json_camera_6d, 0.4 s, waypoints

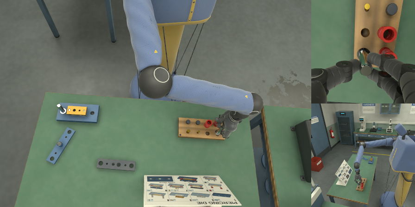R 369 140 1265, -7 41 91, 5 -91 41, 9, tips 0 -16 176, 15 16 177, -15 16 178. Base. Camera 1323, 7 -40 -91
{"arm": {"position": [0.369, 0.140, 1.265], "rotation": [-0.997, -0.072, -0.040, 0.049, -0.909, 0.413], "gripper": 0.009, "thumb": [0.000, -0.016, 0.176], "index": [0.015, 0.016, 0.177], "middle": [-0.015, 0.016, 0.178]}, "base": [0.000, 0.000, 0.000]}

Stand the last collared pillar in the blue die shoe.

{"arm": {"position": [0.286, 0.116, 1.243], "rotation": [-0.996, 0.002, 0.093, 0.052, -0.817, 0.574], "gripper": 0.000, "thumb": [0.000, 0.000, 0.168], "index": [0.015, 0.003, 0.173], "middle": [-0.015, 0.002, 0.172]}, "base": [0.000, 0.000, 0.001]}
